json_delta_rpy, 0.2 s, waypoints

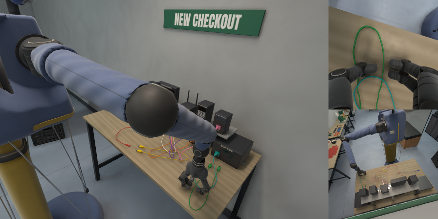R 455 -778 16, 0 0 -100, -17 99 0, 25, tips 0 -25 158, 15 23 160, -15 23 160. Base. Camera -146 -1050 787, 68 58 -45, 67 -74 6

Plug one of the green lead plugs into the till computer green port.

{"arm": {"position": {"x": 0.7, "y": 0.6, "z": -9.0}, "rotation": {"roll": 0.0, "pitch": -0.1, "yaw": -0.1}, "grip": 0.13, "thumb": {"thumb_x": 0.0, "thumb_y": 3.1, "thumb_z": -0.2}, "index": {"index_x": 0.0, "index_y": -2.2, "index_z": -0.2}, "middle": {"middle_x": 0.0, "middle_y": -2.6, "middle_z": -0.1}}, "base": {"forward": 0.1, "left": 0.0, "turn_left": 0.0}}
